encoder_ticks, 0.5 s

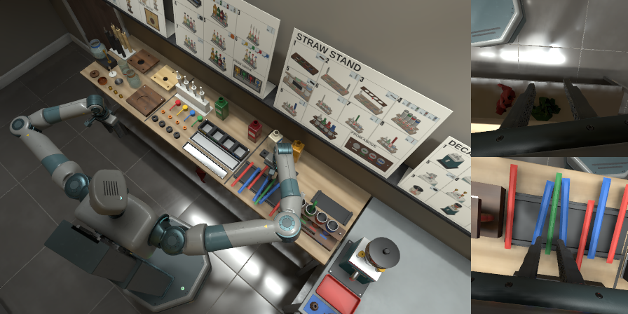R joints 106 61 -108 94 -77 92 -137, 571 -446 65, -14 3 -99, 21 98 0, 28. L joints 102 80 -93 129 -83 96 -131, 423 426 85, 0 0 -100, 0 100 0, 55. Torso joints 550. Base. Camera -37 -578 1488, 40 22 -89, 46 -89 -2
3259,2742,821,3114,1170,3094,488,28,3213,2959,990,3510,1106,3137,553,55,550,0,0,2048

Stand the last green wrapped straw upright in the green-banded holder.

3232,2746,818,3121,1157,3064,484,17,3213,2959,990,3510,1106,3138,553,55,550,0,0,2048
